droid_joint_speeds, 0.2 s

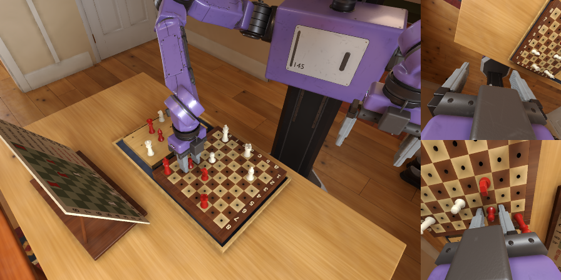R joints 120 38 45 95 -45 -77 -11, 536 -221 56, 0 0 -100, 97 -26 0, 35. L joints 165 11 22 100 8 -84 49, 469 161 271, 0 0 -100, 0 -100 0, 94. Torso joints 676. Camera 911 60 640, -60 -34 -72, -50 87 0

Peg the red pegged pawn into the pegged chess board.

[0.15, 0.02, 0.01, 0.03, 0.14, -0.14, 0.02, 0.63, 0.01, 0.00, 0.00, 0.01, 0.00, 0.00, 0.00, 0.00, 0.000]
